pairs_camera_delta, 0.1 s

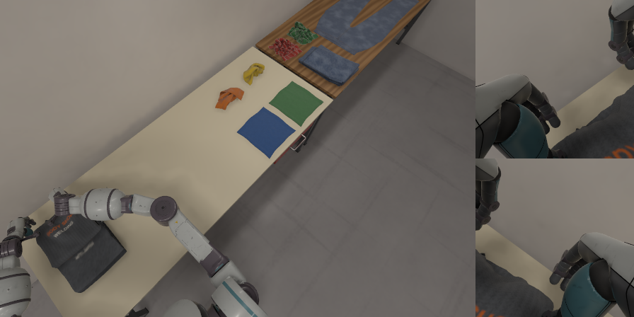R -897 226 1282, -14 35 93, -79 -61 11, 43, tips 21 26 153, 30 90 155, 6 90 155. L -1027 355 1219, -11 34 93, 66 73 -18, 37, tips 21 -29 153, 30 -87 155, 6 -87 154. Base. Camera 2178, 2 -43 -90

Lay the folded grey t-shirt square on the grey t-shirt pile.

R: position x=-2 y=-3 z=-1 rotation rx=+0.1 ry=+0.0 rz=+0.0 grip=+7 thumb thumb_x=+0 thumb_y=-5 thumb_z=+0 index index_x=+0 index_y=+4 index_z=+0 middle middle_x=+0 middle_y=+5 middle_z=+0 | L: position x=-2 y=-2 z=-1 grip=+7 thumb thumb_x=+0 thumb_y=+5 thumb_z=+0 index index_x=+0 index_y=-5 index_z=+0 middle middle_x=+0 middle_y=-5 middle_z=+0 | base forward=+0 left=+0 turn_left=+0.0
